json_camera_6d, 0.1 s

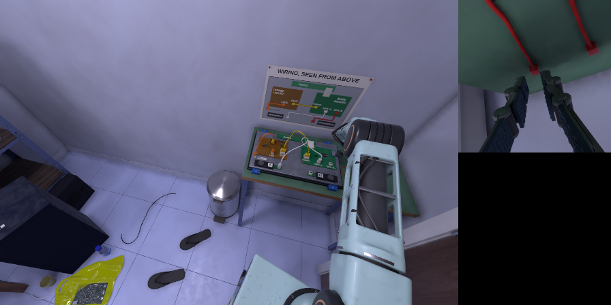R 643 119 809, 67 69 28, 48 -69 55, 21. Base. Camera 739, 0 -63 -78
{"arm": {"position": [0.643, 0.119, 0.809], "rotation": [-0.569, 0.236, 0.787, 0.476, -0.686, 0.550], "gripper": 0.021}, "base": [0.000, 0.000, 0.000]}

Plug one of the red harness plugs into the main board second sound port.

{"arm": {"position": [0.646, 0.121, 0.812], "rotation": [-0.572, 0.239, 0.785, 0.469, -0.689, 0.552], "gripper": 0.021}, "base": [0.000, 0.000, 0.000]}
